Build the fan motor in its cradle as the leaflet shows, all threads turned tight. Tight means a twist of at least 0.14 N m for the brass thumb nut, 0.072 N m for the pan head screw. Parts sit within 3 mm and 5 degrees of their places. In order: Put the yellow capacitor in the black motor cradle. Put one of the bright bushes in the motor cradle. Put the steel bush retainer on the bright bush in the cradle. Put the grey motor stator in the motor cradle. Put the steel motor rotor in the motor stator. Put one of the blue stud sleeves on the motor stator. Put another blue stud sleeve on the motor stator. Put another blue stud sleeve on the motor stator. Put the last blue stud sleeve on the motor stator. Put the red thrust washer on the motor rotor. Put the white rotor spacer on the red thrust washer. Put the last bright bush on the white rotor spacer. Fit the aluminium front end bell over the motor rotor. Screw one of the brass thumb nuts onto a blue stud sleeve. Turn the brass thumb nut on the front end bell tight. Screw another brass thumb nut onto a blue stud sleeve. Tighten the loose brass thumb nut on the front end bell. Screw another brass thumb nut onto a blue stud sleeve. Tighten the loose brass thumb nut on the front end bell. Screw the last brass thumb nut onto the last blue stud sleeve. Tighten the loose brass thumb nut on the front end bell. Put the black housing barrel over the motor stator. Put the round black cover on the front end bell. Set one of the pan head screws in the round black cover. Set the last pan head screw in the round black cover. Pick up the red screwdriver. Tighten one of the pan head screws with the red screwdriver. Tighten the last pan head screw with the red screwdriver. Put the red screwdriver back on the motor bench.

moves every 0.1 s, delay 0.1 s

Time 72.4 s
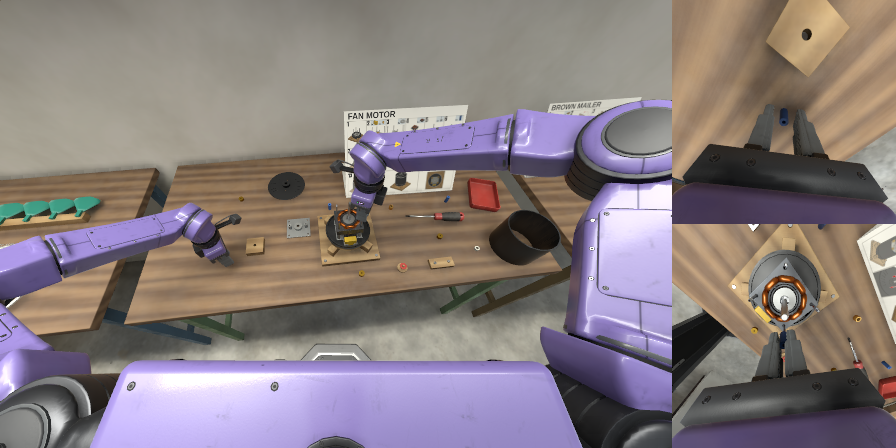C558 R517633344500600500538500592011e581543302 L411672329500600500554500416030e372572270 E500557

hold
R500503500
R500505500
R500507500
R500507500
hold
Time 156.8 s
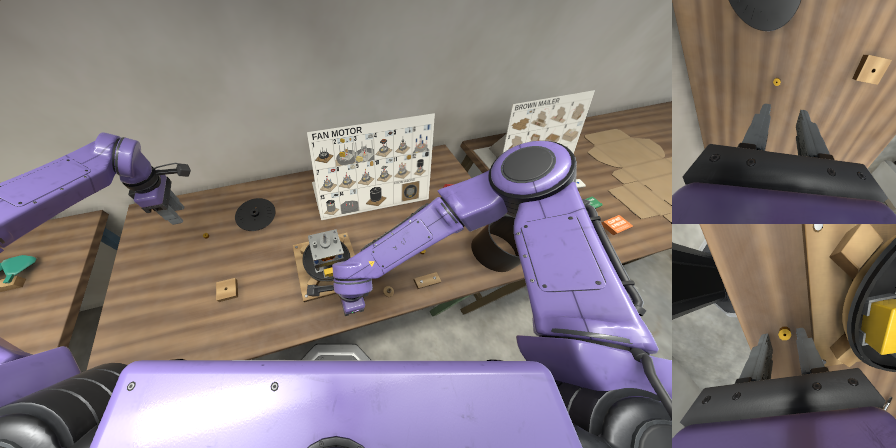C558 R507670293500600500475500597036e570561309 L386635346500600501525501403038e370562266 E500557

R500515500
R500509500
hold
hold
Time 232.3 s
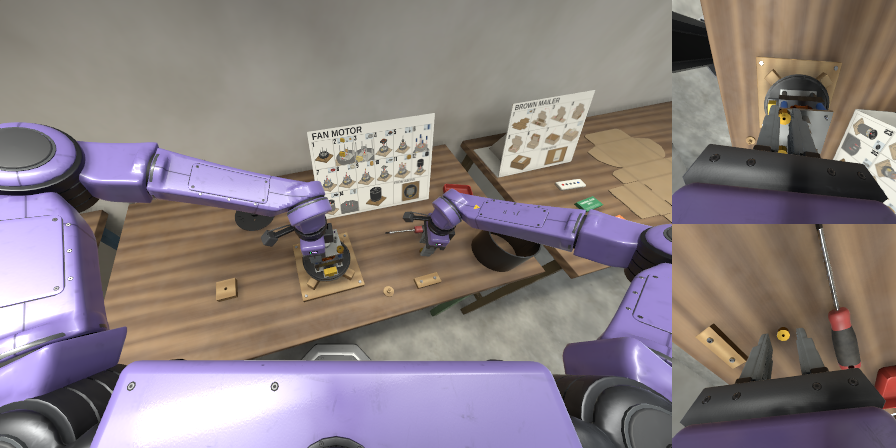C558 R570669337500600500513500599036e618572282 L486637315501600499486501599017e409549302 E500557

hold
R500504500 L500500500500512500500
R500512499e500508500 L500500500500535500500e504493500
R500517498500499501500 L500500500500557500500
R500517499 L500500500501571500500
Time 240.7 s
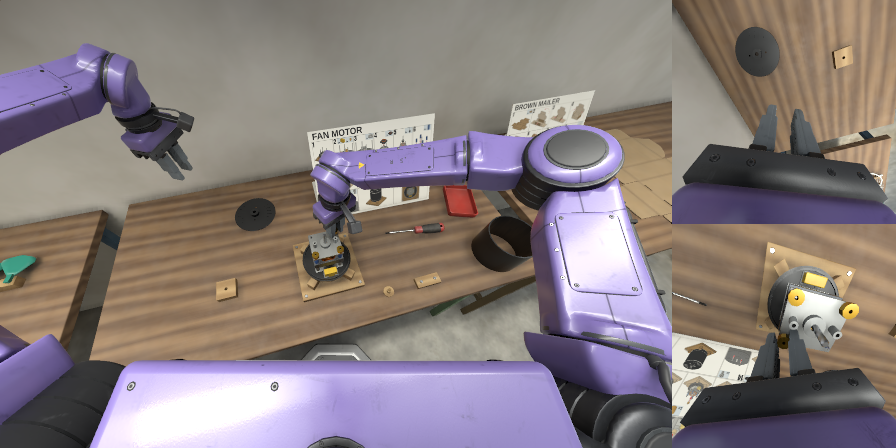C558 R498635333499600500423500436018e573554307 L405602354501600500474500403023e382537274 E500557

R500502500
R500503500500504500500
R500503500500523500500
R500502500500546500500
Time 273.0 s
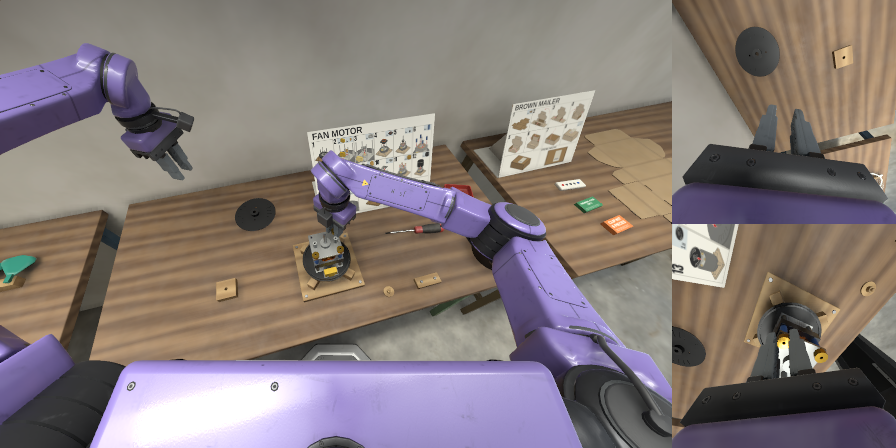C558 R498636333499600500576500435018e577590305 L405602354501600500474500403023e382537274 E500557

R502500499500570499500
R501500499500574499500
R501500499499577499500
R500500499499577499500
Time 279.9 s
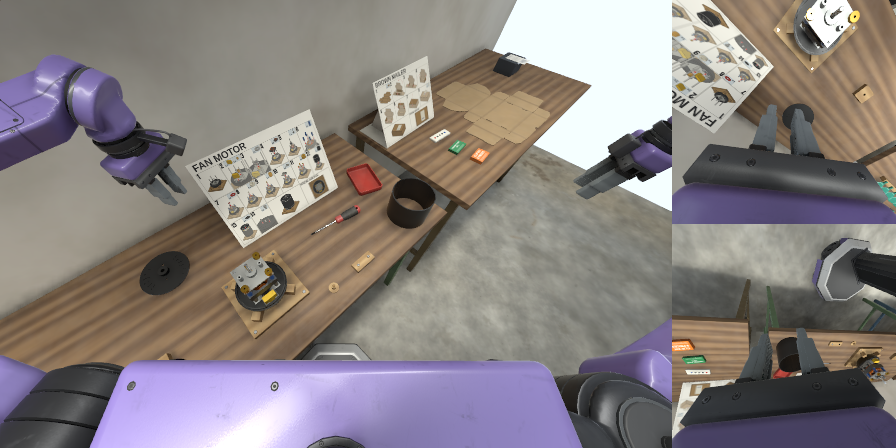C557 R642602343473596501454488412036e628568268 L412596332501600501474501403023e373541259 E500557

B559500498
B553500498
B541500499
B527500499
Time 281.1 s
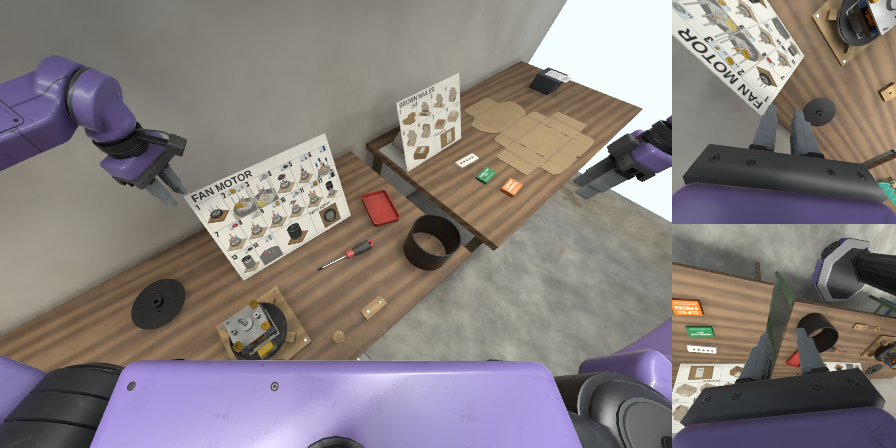C558 R642603342473596500454487412036e627568266 L412597331501600500474500403023e372541257 E500557

R499498498 B500500570
L499499497 B500500575
B499500580
B500500583
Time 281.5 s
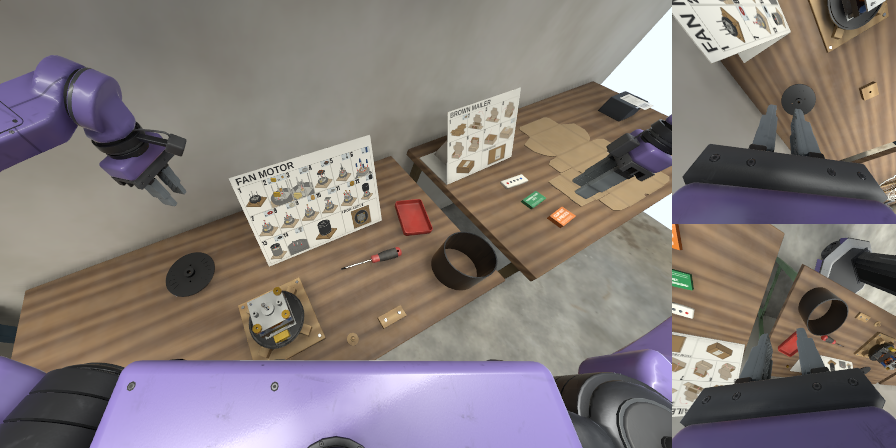C558 R642602343473596500454487412036e627568266 L412596331500600500475500403023e372541257 E500557

R499500501 B500500585
B500500585
B500500584
B500500581
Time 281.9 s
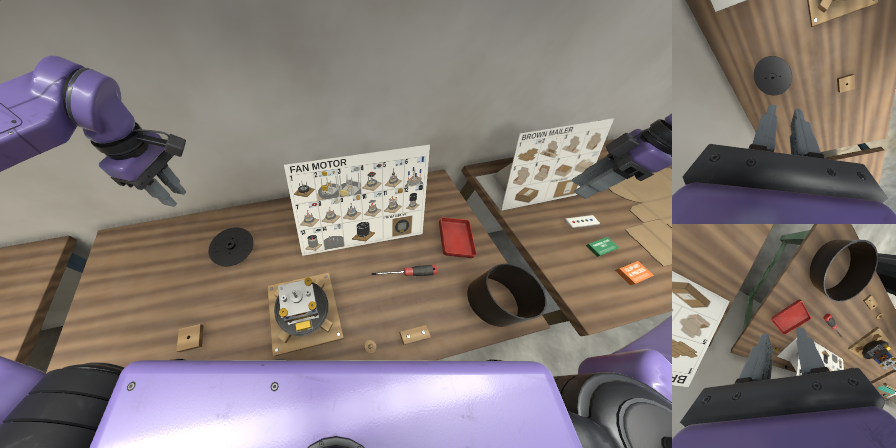C558 R642603343473596500454487412036e627568266 L412597331501600500475500403023e372541256 E500557

B500500577
L500500500 B499500572
R501500499 B499500566
B500500558
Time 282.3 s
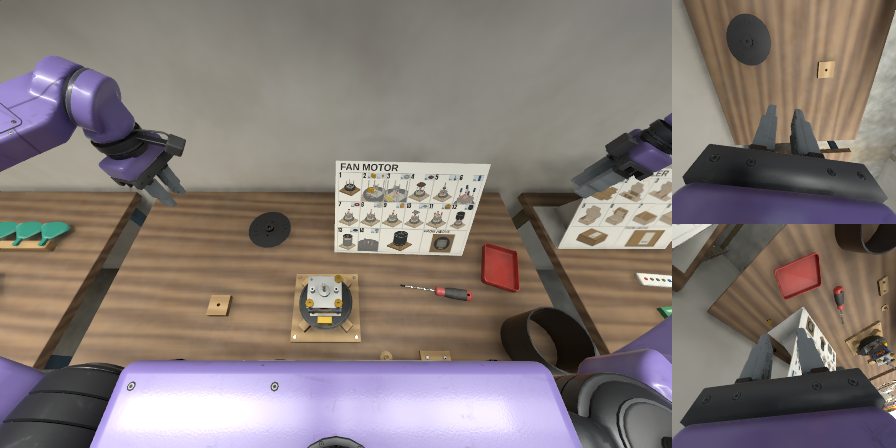C558 R642603343473596500454487412036e627568266 L412597331501600500475500403023e372541256 E500557

R501500498 B500500550
L501500501 B500500541
B500500531
R502500498 B500500520
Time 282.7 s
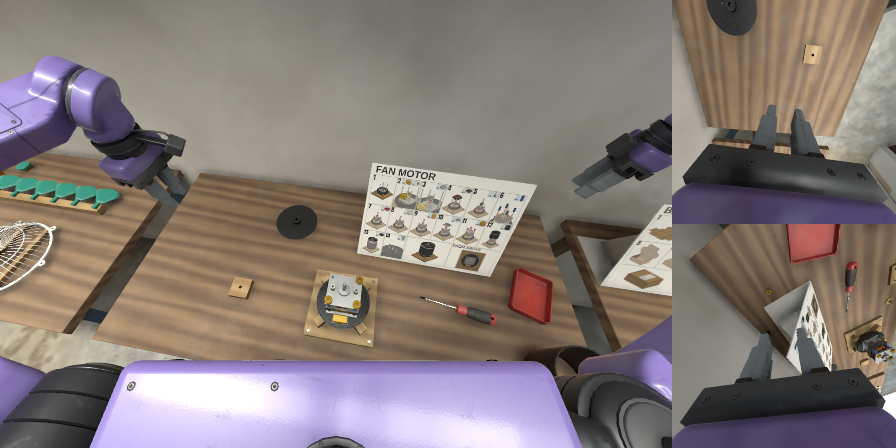C558 R642603343473596500454487412036e627568266 L412597331501600500475500403023e373541256 E500557

L502500500 B500500509
R502500498
hold
hold
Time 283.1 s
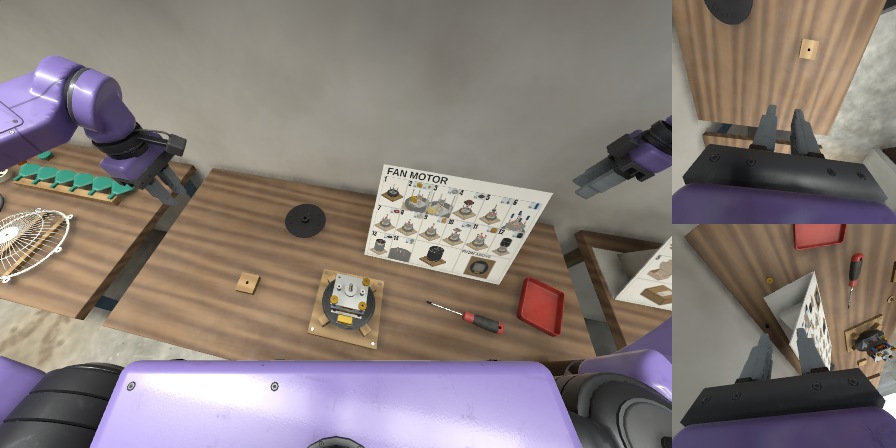C558 R642603342473596500454487412036e627568266 L412597331501600500475500403023e373541257 E500557

L500500501500501500500
hold
hold
hold
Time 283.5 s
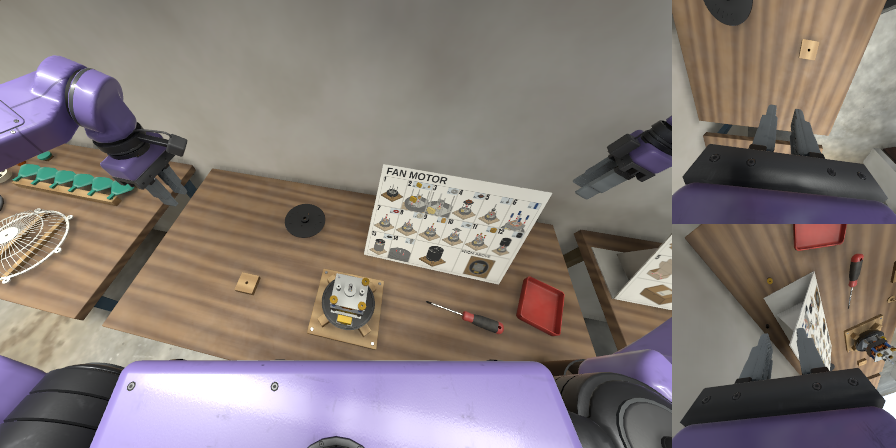C558 R642603342473596500454487412036e627568266 L412597331500600500474500403023e373541257 E500557

R500513500501500500500
R501526500
R501544500503500499500
R501556500503499499500
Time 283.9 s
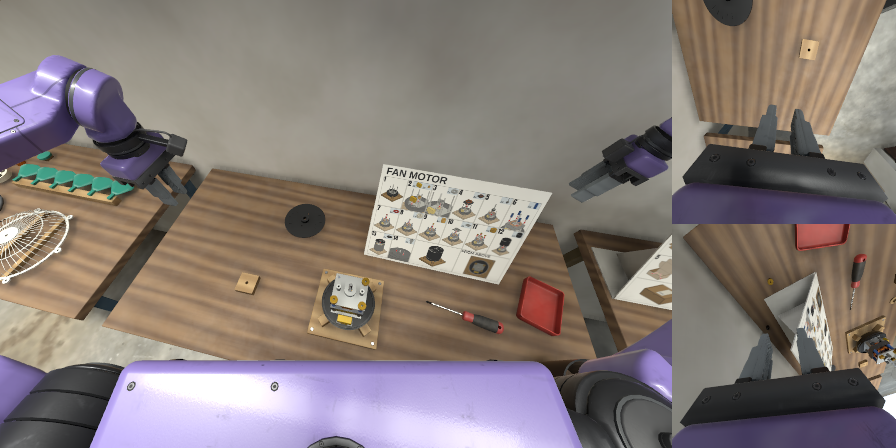C558 R642607342473596501454488412036e628569265 L412597331501600500474500403023e373541257 E500557

R501565499504499499500
R501568499505499499500
R501570499505500499500
R501570500505500499500
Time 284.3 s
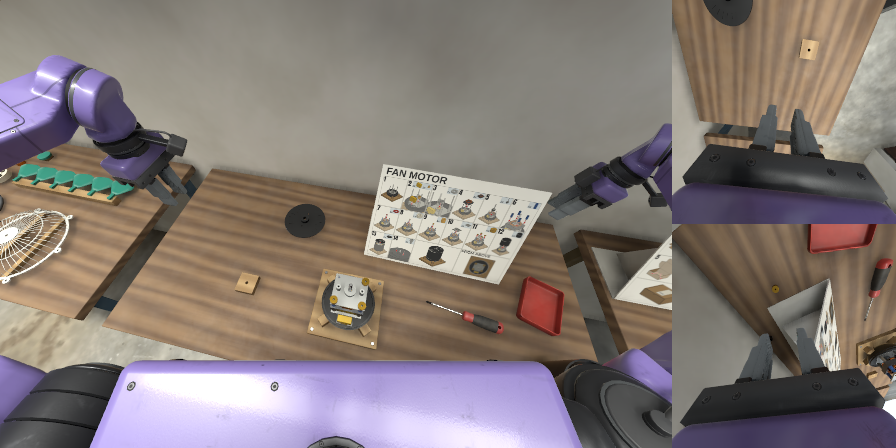C558 R643626342474596504455492411036e629574261 L412597331501600500474500403023e373541257 E500557

R501570500505500499500
R501570500
R501570499504500499500
R501568499504500499500e494525505
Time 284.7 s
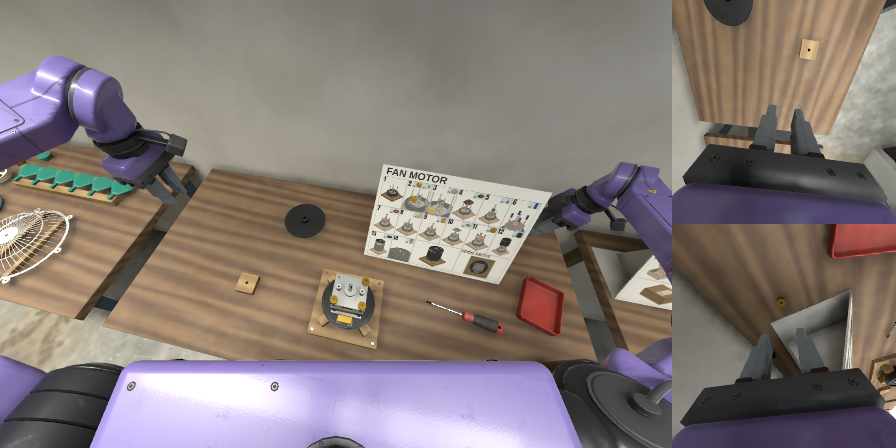C558 R643648342475596509455496411036e629578260 L412597331501600500474500403023e373541257 E500557

R501560499504500499500
R501548499
R501531499
hold
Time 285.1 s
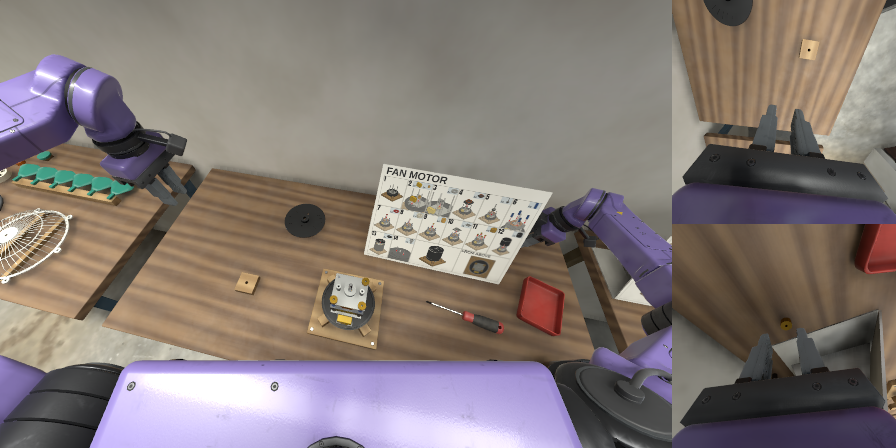C558 R643665342475596512455499411036e627585262 L412596331501600500474500403023e373540257 E500557

hold
hold
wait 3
R498503499
R496507498
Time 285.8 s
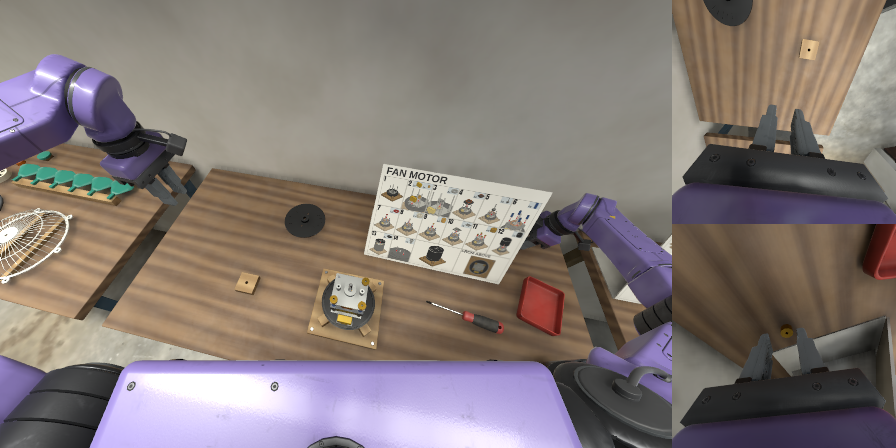C558 R643668342475596512455500411036e626587262 L412596331500600500474500403023e373540257 E500557

R496511498
R497514498
R498513499
R499511499
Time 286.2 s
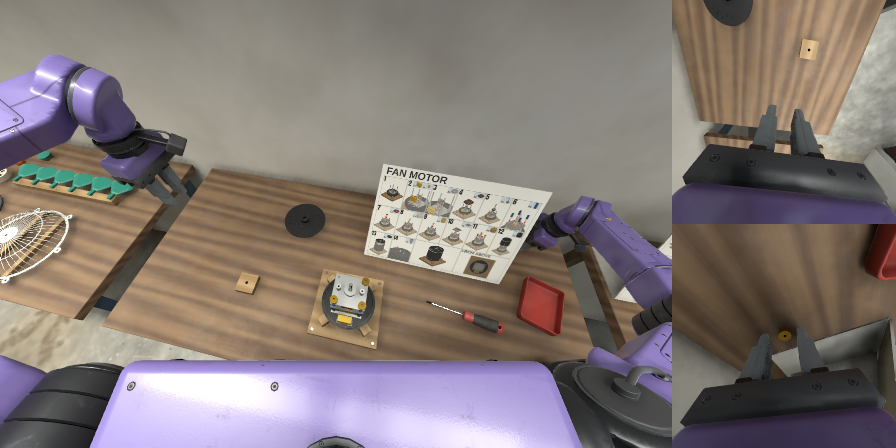C558 R642671342475596512455500411036e626588262 L412596331500600500474500403023e373540257 E500557

R500507500
hold
R500501500
hold
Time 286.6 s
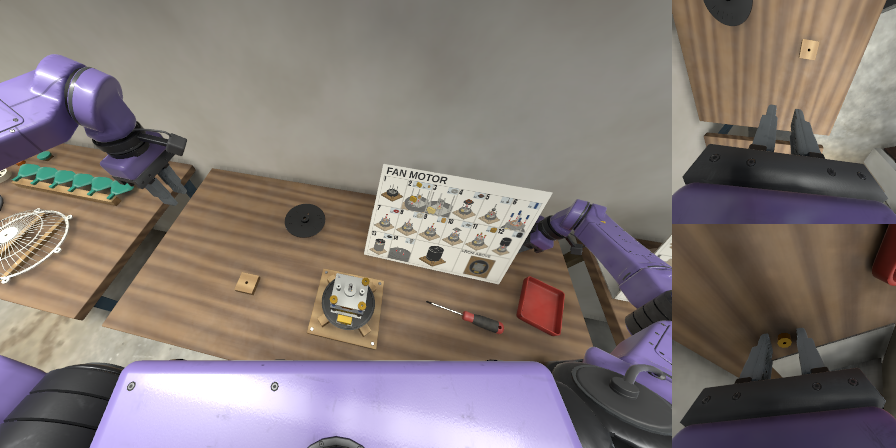C558 R642674342475596512455500411036e625589263 L412596331500600500474500403023e373540257 E500557

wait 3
R500500500500499500464
hold
hold
R500500500500500500500
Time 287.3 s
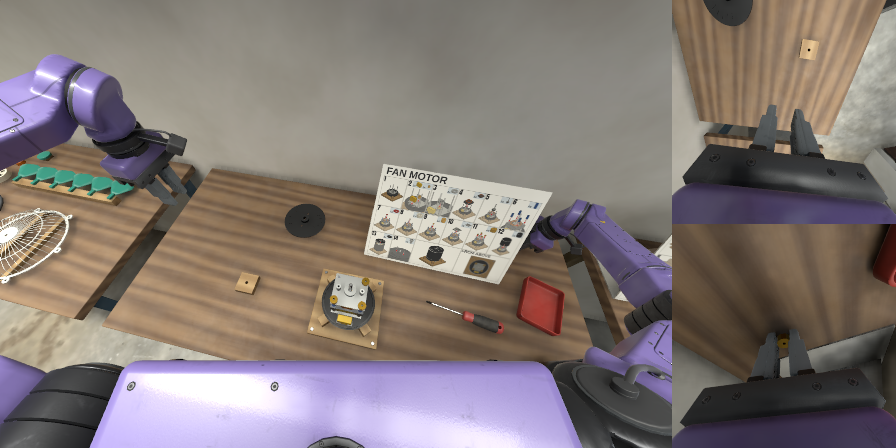C558 R642674342475596512455500410018e625589263 L412596331500600500474500403023e373540257 E500557

R501498499
R503495497
R509493492
R517494485
R524496480
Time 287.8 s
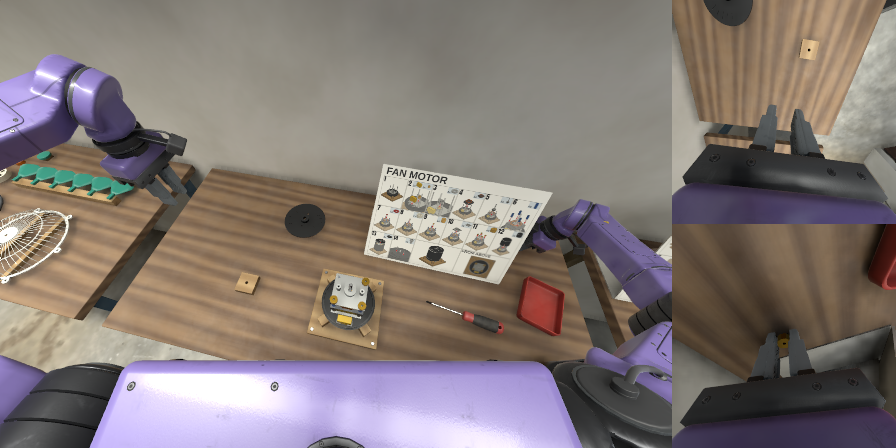C558 R643672340476596512455500410018e626588262 L412596331501600500474500403023e373540257 E500557

R527498476
R525501478
R519505483
R512506490
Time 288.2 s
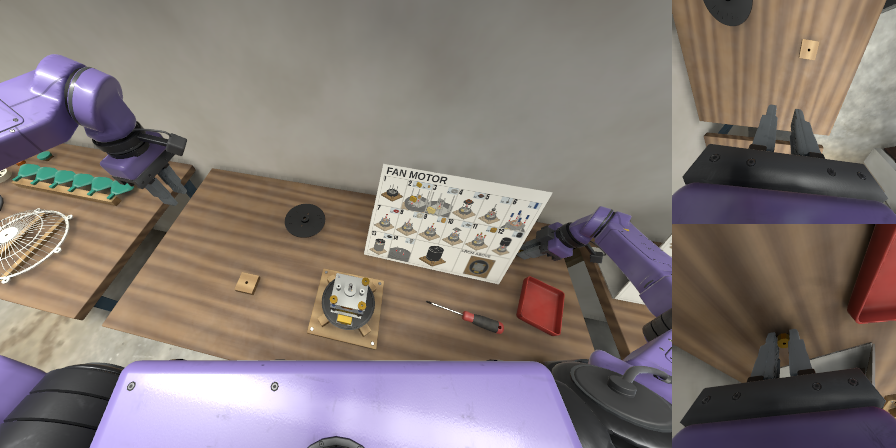C558 R651672334475596512455500411018e627587259 L412596331500600500474500403023e373540257 E500557

R506505495
R503503498500500500510
hold
hold
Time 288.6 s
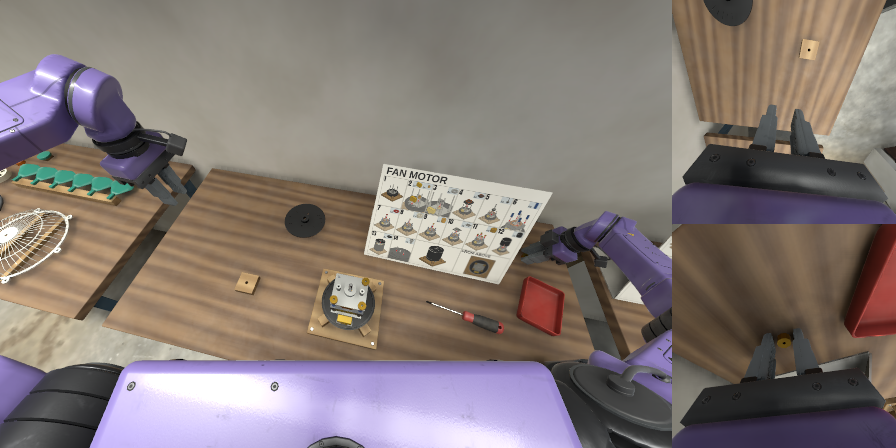C558 R653674332475596512455500411028e627587259 L412596331501600500474500403023e373540257 E500557

hold
R500500500498500496500
R500501500495500489500
R500501500491500483500
R499501500489500479500
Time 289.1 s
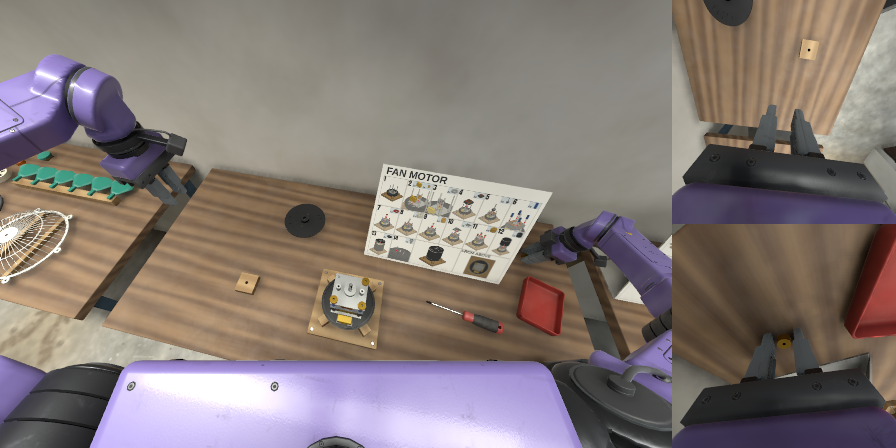C558 R653674332478597511455500411028e627587259 L412596331500600500474500403023e373540257 E500557

R500501500491500481500
R500500501494500487500
hold
hold
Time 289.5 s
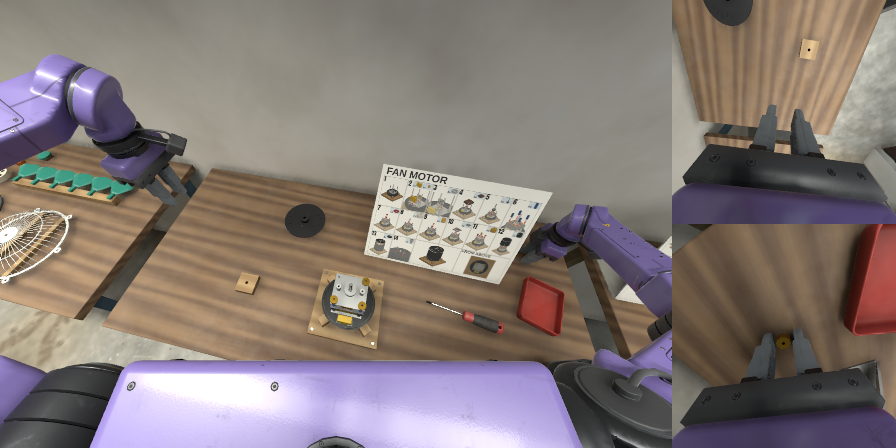C558 R653674332498600501455500411028e628585259 L412596331501600500474500403023e373540257 E500557

hold
hold
hold
hold
R500500499500500500473
